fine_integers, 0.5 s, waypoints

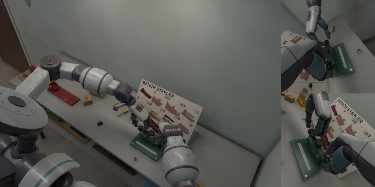R 667 -331 115, 0 -1 -100, 81 59 0, 32, tips 21 31 153, 33 84 154, 9 84 155. L 669 -169 115, 0 0 -100, -19 98 0, 33, tips 22 -31 153, 34 -84 154, 9 -85 155. Base. Camera -37 -653 1250, 58 40 -71, 58 -82 1
66684,-33097,11487,14281,27946,-76,3241,2143,3140,15322,3326,8414,15413,882,8428,15482,66914,-16894,11534,-2978,31258,27,3269,2152,-3118,15320,3375,-8401,15413,897,-8453,15456,0,0,0

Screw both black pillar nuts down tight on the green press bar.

66804,-33186,11477,4299,31164,99,3192,2103,3144,15370,3322,8424,15411,879,8414,15488,66806,-17006,11464,-13104,28446,-120,3269,2162,-3128,15321,3367,-8347,15428,894,-8461,15463,8,5,5
